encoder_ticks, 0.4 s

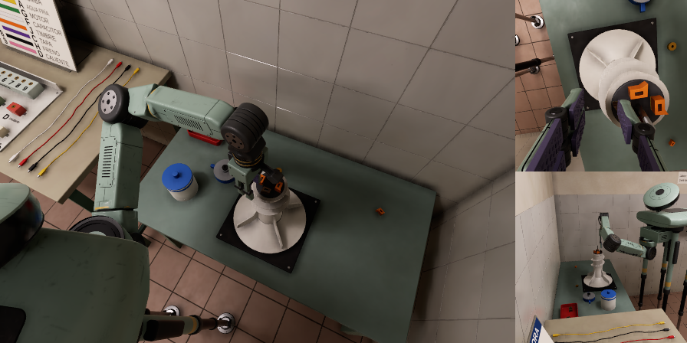R joints -11 108 61 117 59 105 4, 447 -288 360, 0 0 -100, 88 -47 0, 36. Torso joints 607. Base. Camera 135 -364 1029, 47 8 -88, 12 -99 -3
1920,3281,2745,3377,2724,3247,2090,36,607,0,0,2048

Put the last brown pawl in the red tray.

1963,3275,2769,3348,2753,3246,2636,36,607,0,0,2048
